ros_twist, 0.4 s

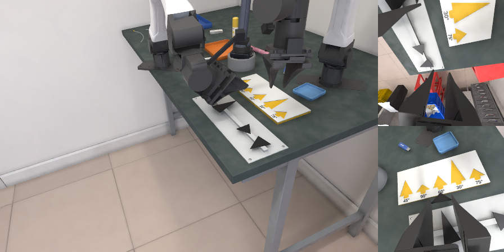R 258 57 78, -46 52 -72, 75 66 -1, 39. L 334 160 128, 21 3 -98, -32 95 -4, 27. Camera 918 199 446, -72 -34 -61, -37 92 -9

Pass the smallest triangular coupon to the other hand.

right_twist: {linear: {x: -0.113, y: -0.007, z: -0.020}, angular: {x: -0.50, y: -0.23, z: 0.17}}
right_gripper: {position: 0.038}
left_twist: {linear: {x: 0.082, y: 0.120, z: -0.007}, angular: {x: 0.11, y: 0.23, z: -0.30}}
left_gripper: {position: 0.027}
